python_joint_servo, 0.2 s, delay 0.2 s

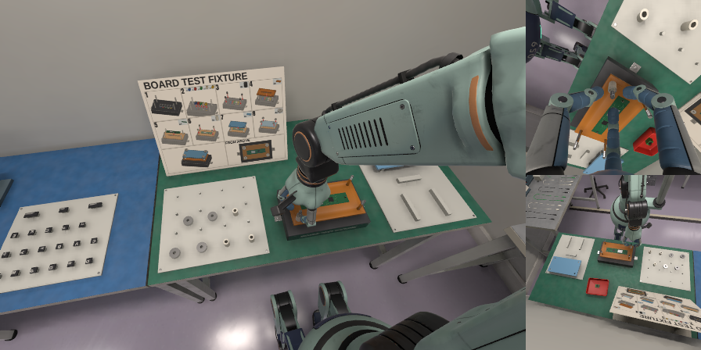R joints -12 -5 135 -4 40 13, 278 61 126, 0 0 -100, 100 3 0, 33, tips 0 -25 147, 21 12 147, -21 12 147. Torso joints 165. Base. Head -10 56. Camera 50 198 643, 55 -10 -83, -17 -98 0
arm.servo_j([-0.212, -0.094, 2.358, -0.068, 0.693, 0.233])
arm.gripper.move(0.033)
arm.move_thumb(0.000, -0.025, 0.147)
arm.move_index(0.021, 0.012, 0.147)
arm.move_middle(-0.021, 0.012, 0.147)
torso.move(0.165)
base.move(0.000, 0.000, 0.000)
head.move(-0.175, 0.976)

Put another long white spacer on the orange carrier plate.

arm.servo_j([-0.438, -0.090, 2.287, -0.119, 0.779, 0.488])
arm.gripper.move(0.034)
arm.move_index(0.021, 0.012, 0.146)
